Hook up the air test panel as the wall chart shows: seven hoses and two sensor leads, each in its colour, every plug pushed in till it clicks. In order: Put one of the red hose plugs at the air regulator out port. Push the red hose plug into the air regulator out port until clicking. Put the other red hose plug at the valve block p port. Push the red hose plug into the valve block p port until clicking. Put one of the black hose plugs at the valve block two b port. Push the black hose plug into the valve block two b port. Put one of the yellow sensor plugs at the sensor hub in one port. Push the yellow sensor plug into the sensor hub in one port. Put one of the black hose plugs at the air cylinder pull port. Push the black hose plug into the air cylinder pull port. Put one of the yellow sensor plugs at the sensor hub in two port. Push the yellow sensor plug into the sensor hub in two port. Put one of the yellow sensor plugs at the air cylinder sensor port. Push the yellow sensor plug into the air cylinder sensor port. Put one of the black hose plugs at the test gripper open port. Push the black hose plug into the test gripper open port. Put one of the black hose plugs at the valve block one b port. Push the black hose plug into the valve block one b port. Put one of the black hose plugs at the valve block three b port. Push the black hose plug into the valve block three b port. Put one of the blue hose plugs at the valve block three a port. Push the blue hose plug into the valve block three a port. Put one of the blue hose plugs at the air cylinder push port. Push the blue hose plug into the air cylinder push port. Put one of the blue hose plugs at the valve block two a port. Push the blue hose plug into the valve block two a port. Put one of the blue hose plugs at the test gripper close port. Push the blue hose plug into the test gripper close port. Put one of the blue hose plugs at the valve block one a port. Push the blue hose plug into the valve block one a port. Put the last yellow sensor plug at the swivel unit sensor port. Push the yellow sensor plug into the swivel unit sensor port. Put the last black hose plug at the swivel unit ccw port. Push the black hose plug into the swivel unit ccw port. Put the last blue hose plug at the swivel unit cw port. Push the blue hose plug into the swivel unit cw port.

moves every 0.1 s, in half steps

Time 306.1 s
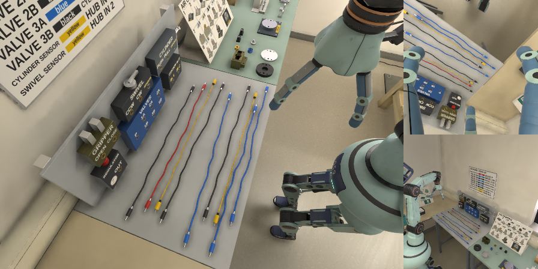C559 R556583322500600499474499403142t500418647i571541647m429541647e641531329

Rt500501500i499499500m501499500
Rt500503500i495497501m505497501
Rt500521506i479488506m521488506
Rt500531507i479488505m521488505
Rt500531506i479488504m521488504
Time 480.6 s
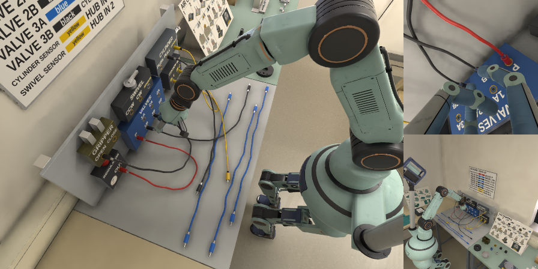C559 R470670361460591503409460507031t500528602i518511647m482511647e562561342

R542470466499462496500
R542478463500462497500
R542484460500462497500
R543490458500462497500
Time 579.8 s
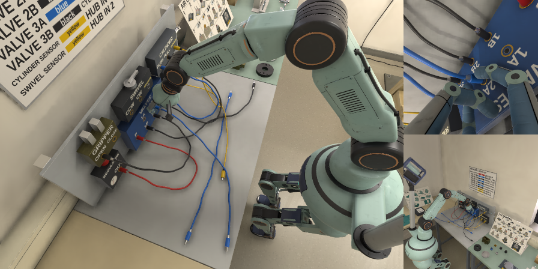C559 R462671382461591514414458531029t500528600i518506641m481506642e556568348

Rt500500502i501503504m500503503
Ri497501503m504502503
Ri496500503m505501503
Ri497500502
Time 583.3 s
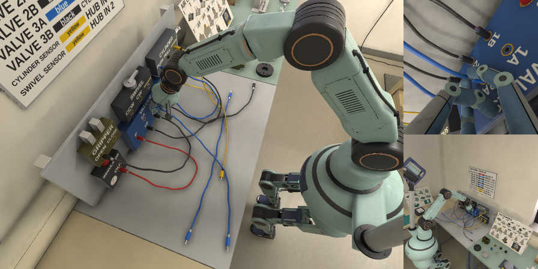C559 R461671382462591514414460531016t500528600i510497644m491496644e555569348

R481500506i491513500m506515501
Rt500500502i490512501
hold
R490500504
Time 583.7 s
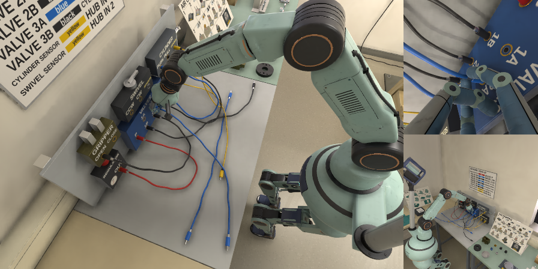C559 R461671382462591514414460531016t500528603i509496645m491497644e555569348

R501502501
R511502498
R517500495
R511500498t500500498i495501498m506500498
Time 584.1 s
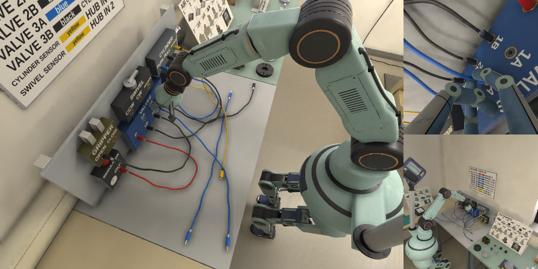C559 R464671381461591514414459531019t500528602i509507648m490508648e557567348

Rt500500499i492496495m510495496
Ri489491492m513491494
Ri488493492
Rt500500501m511495495
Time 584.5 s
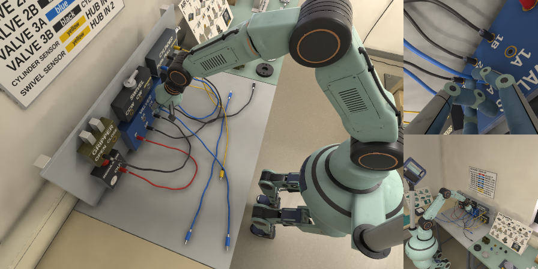C559 R464671381461591514415458531017t500528601i510505647m492505648e557566348

Ri505504498m493505499
Ri508506499m492506499
Ri508506499m492506499
Rt500500498i508505501m491505500
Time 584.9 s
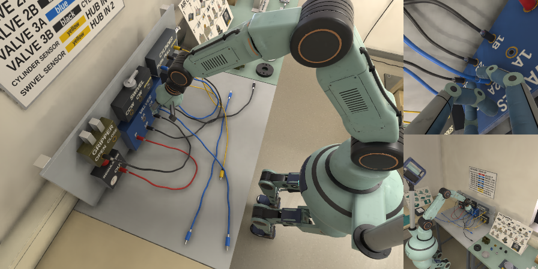C559 R465671381461591514414458531029t500528602i517510646m484510646e557566348

Ri503502501m496502500
Ri500500501m498500501
hold
Rt500500501m501499500
hold
Rt500500502
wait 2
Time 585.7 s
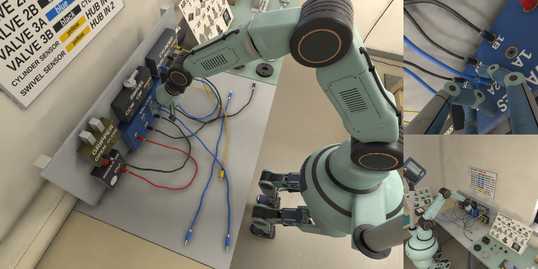C559 R465671381461591514414458531031t500529602i519511647m482511647e557566348

R512480495
R523458490500498500500
R536440480500492500500
R545436469499484499500
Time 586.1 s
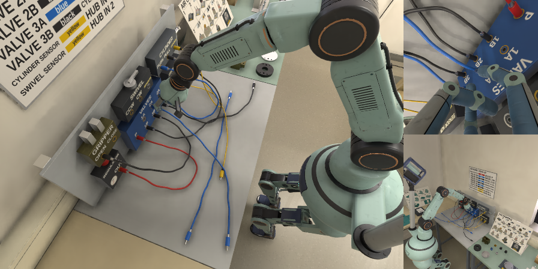C559 R469663379460591513414458529031t500529603i519511647m482511647e563560345

R548444455500474497500
R550458442500466497500
R549474432499462496500
R545488425499460496500
